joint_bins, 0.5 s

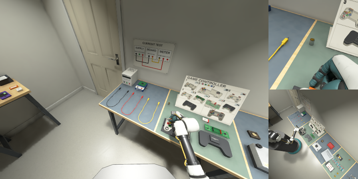R joints -2 17 107 11 -59 46, 476 -303 32, 23 34 -91, 85 -53 2, 7, tips 15 31 124, 15 63 126, 7 43 73, -10 41 65, -21 39 59. Torso joints 380. Base. Camera 85 -5 691, 76 -1 -65, -1 -100 0

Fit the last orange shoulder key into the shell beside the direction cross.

133 139 153 132 103 119 28 128 125 128 128 131 128 128 128 128 128 127 129 128 128 128 128 128 128 128
